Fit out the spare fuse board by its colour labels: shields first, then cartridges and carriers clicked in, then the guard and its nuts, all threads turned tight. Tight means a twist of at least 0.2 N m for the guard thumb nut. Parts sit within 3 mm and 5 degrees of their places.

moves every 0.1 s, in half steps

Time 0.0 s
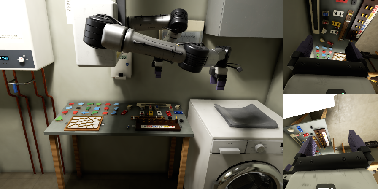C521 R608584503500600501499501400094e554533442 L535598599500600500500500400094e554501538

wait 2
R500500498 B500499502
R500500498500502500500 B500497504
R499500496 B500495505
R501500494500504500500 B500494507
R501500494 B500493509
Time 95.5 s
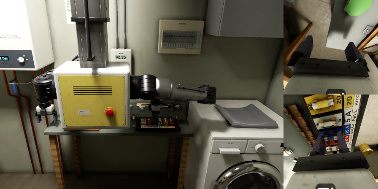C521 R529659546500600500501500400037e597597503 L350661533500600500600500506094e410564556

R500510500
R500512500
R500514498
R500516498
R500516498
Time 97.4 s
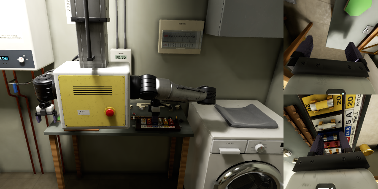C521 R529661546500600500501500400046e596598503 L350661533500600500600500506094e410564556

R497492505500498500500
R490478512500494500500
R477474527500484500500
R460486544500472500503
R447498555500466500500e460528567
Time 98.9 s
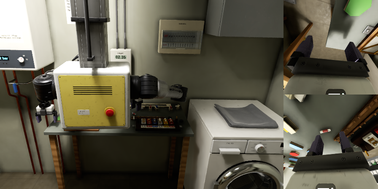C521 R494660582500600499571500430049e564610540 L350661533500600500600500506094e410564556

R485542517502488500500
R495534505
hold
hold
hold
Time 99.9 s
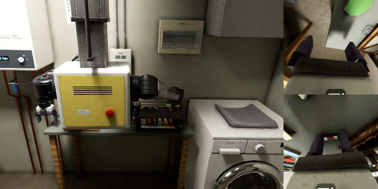C521 R492670584500600500575500433049e561614541 L350661533500600500600500506094e410564556

hold
hold
R500500500500500500479
hold
hold
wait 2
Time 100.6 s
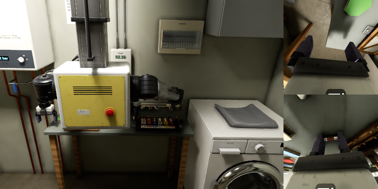C521 R492670584500600500575500433037e560614541 L350661533500600500600500506094e410564556

hold
R500496500
R500474500
R504450497500504500500
R513436483500512500500
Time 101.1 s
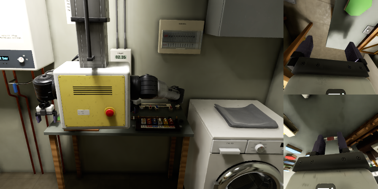C521 R492665584500600500574500433037e562612541 L350661533500600500600500506094e410564556

R524438465500520500500
R533460451500528500500
R540486443498534500500
R542500441498536500500
R542502441500536500500
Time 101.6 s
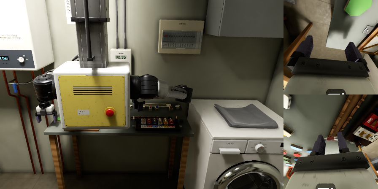C521 R501656571500600500554500416037e573608533 L350661533500600500600500506094e410564556

R540500441500536500500
R540500441498536500500
R542500441498538500500
R542500441500536500500
R540502441500536498500
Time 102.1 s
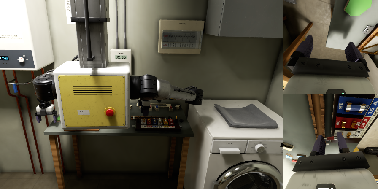C521 R511656557499600500525500403037e586606519 L350661533500600500600500506094e410564556

R538502444500534500500
R529510458500526500500
R521516472500518500500
R510514486
hold
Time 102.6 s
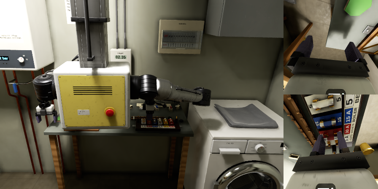C521 R519658546500600500501500400037e592603510 L350661533500600500600500506094e410564556

hold
hold
R498502500
R500506500
R500510500
R500514500
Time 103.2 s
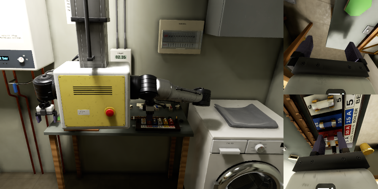C521 R519660546500600500501500400037e592603510 L350661533500600500600500506094e410564556

R500514498
R500514498
R500516498
hold
R500512498
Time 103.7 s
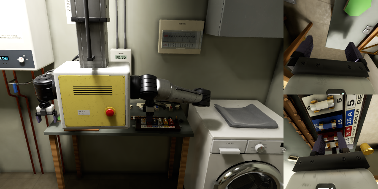C521 R519661546500600500501500400037e592604510 L350662533500600500600500506094e410564556

R500510498
R500504498
R500500500
R500498500
hold
R500496500
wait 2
R500496500500500500510
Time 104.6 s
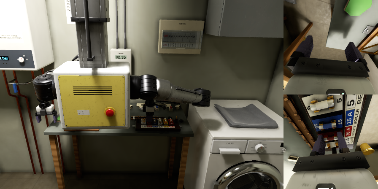C521 R519661546500600500501500400037e592604510 L350661533500600500600500506094e410564556

R500496500500500500509
hold
R500498500
hold
hold
R500490500
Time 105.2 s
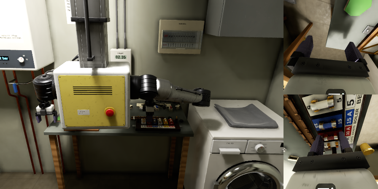C521 R519661546500600500501500400046e592604510 L350661533500600500600500506094e410564556

R500468500
R487450507500500500503
R467446519500498500500e481496540
R443460531500496500500e460512565
R425482543500496500500e442528578
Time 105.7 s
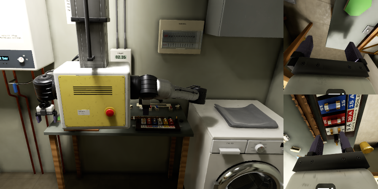C521 R511650550500600501503501400049e588603517 L350662533500600500600500506094e410564556

R415498547500496500500
R413504547504494499500
R423516543508494500500
R441534534513496502500
R465544521513498502500
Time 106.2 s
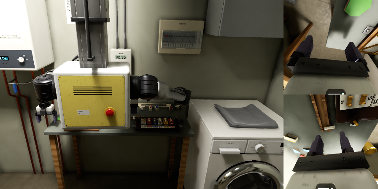C521 R491654561499600507507507400049e570612534 L350661533500600500600500506094e410564556

R485544509
R498532502
R500514500
hold
hold
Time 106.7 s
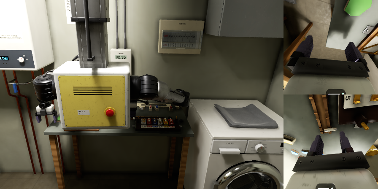C521 R490660562499600509507509401049e568616534 L350661533500600500600500506094e410564556

R500514500
R500528502
R500530502
R500522502
R500518502
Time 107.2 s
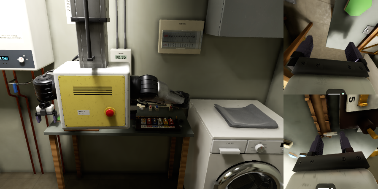C521 R490666563499600509507509401049e568618533 L350661533500600500600500506094e410564556

R500516500
R500510500
hold
hold
R500500500500502500479
hold
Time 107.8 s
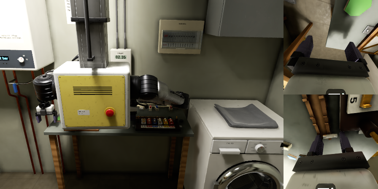C521 R490668562499600508506508401049e568619532 L350661533500600500600500506094e410564556

hold
hold
hold
hold
hold
hold
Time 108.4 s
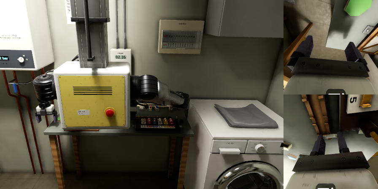C521 R490668562499600508506508401037e568619532 L350661533500600500600500506094e410564556

R500496500
R500478500
R502456500
R507434495496500499500
R515424485491500498500
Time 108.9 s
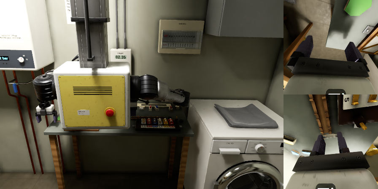C521 R491657562499600507506507400037e569615534 L350661533500600500600500506094e410564556

R534440465490504500500
R555468445488506500500
R566490432490506500500
R565502437496506499500
R545522457
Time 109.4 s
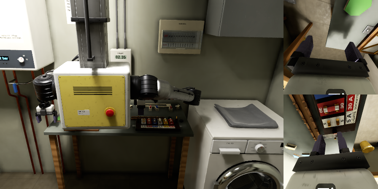C521 R506651547500600500501500400037e582608523 L350661533500600500600500506094e410564556

R522538477
R507540493
R502532500
R502518500
hold
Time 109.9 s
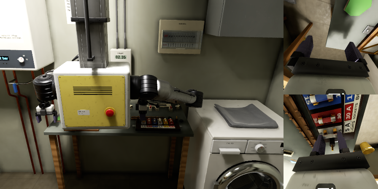C521 R508659545500600500501500400037e584610519 L350661533500600500600500506094e410564556

hold
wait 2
R498504500
R498510500
R500514498
R500514498
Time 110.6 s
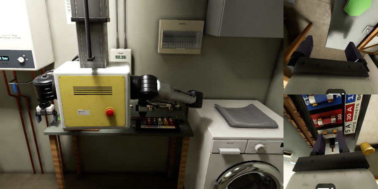C521 R508660546500600500501500400037e584611518 L350661533500600500600500506094e410564556

R500516498
R500516498
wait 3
R500504498
R500498498
hold
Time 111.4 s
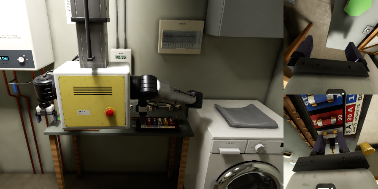C521 R508661546500600500501500400037e584611518 L350662533500600500600500506094e410565556

R500496498
hold
hold
R500496498498500500510
R500496498498500500509
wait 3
